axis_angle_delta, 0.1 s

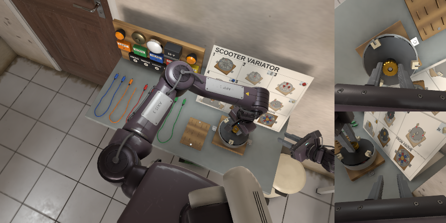R 540 -207 116, 32 69 -66, 91 -42 0, 29. L 491 -18 91, 0 1 -100, 49 87 1, 32. Base. Camera 28 48 1093, 35 22 -91, 50 -86 -1

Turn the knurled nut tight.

right position: 0.0 0.0 0.1; rotation: -0.86 0.49 0.14 0.1
left position: 0.0 -0.2 0.0; rotation: 0.00 0.00 -1.00 27.3; gripper: 2.4
base: 0.0 0.0 0.0
